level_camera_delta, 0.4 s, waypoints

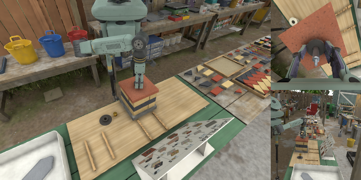R 26 487 559, 0 100 0, 3 0 -100, 56. Base. Camera 715, 1 70 71, 100 -1 0

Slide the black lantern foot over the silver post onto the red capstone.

R500510500500500500491 B500500500
